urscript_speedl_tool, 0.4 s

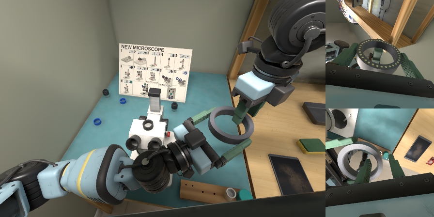R 202 281 241, 2 100 1, 89 -3 46, 42. L 158 299 219, 87 -18 46, -46 1 89, 99. Base. Head -6 47. Camera 646, 0 73 68, 100 0 0

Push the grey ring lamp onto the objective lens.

speedl(in_tool([-0.002, -0.001, -0.072, 0.00, 0.00, 0.00]), a=5) # right
rq_move(159) # right
speedl(in_tool([0.000, 0.000, 0.000, 0.00, 0.00, 0.00]), a=5) # left
rq_move(46) # left
set_base([0.000, 0.000, 0.000])
set_head([0.00, 0.00])
